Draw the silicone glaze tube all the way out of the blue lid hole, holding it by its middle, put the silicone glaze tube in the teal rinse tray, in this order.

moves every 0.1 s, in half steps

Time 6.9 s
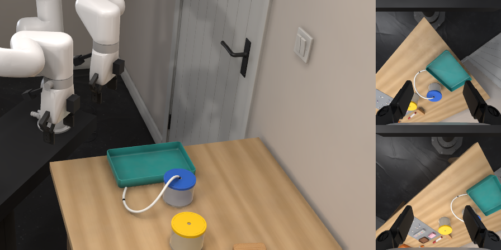C533 R437744605500600500538500592089e335689576 L461746664500600500538500592089e407688755

L500500500500500500460
R497500495 L506506487500496497460
R489500485 L515516468499488492460
R483500474 L526528443502478486468
R479500466 L535536424501470480500
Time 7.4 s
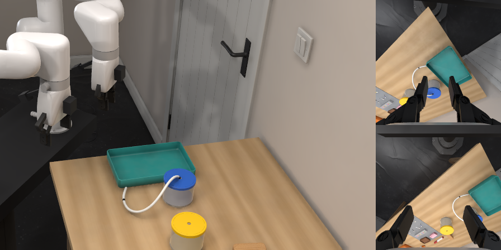C533 R435744602500600500538500592089e333689575 L465749656506600501529497596040e408688750

R476500463 L545542406501464474500
R473500458 L548550396501462472500
R470500458 L552552389501460472500
R470500455 L552554386499458470500
R469500454 L553554384501458469500
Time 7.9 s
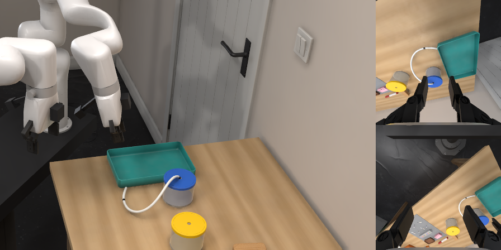C533 R428744592500600500538500592089e325692571 L477761631527596508495493600040e416689726

R469500454 L550554387501458469500
R469500454 L554558393501460469500
R472500457 L558564400499460470500
R473500458 L559574414501464474500
R475502462 L559576432501470477500
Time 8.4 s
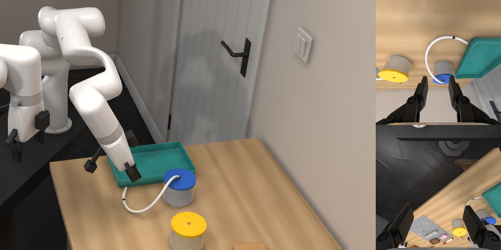C533 R421744582500600500538500592089e317696568 L490776608542588521462497592040e425704696

R476500466 L554572454500478482500
R481498470 L543562469499484486500
R486500480 L530540484499490492500
L516518490
L505504497
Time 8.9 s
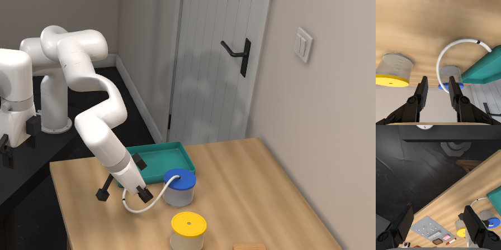C533 R418744576500600500538500592089e313698566 L498787602547584526452500588040e428718683

hold
hold
L509514505
L516528509
L527546515501500498500
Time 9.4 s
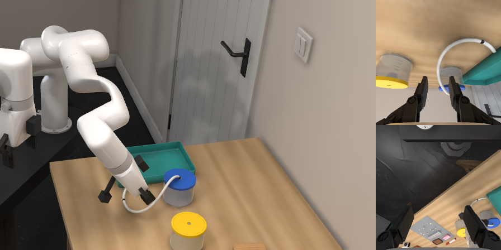C533 R418744576500600500538500592089e313698566 L500790603547584526452500588040e429718683

L528550514e504510495
L525542508
L519534509
L512518505
hold
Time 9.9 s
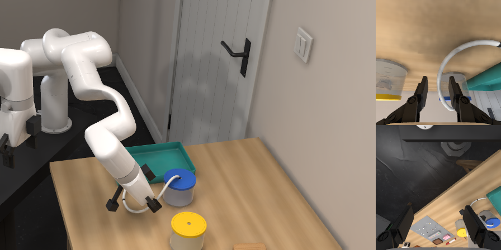C533 R418744576500600500538500592089e313698566 L505798605548584526452500588040e430720682

hold
hold
L498500499500500500460
hold
hold
L500500500
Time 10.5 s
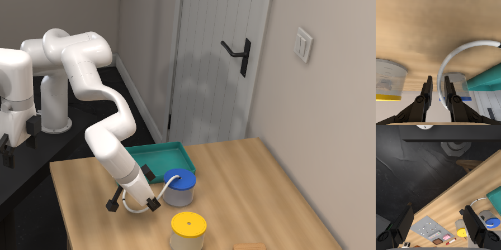C533 R418744576500600500538500592089e313698566 L505798605548584526452500588013e430720682

hold
hold
L500498500
L497488503497500503500
L495474509495500509500
L494456513492500512500
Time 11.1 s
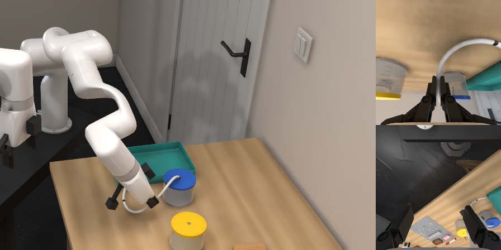C533 R418744576500600500538500592089e313698566 L504796606546585525453500588006e431718684

L493448518491500516500
L489446519491500519500
L489444522491498519500
L488442526491498516500
L485440529491498516500
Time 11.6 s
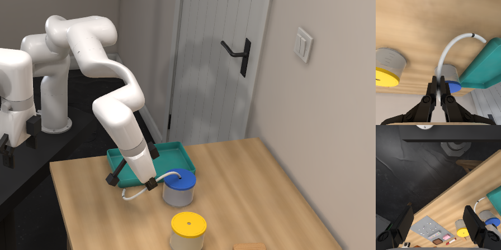C533 R418744576500600500538500592089e313698566 L502783611534592518452500588006e431709693

L480440533492498515500
L480440535492498515500
L478440537494498513500
L481438537495500512500
L484436537496500510500
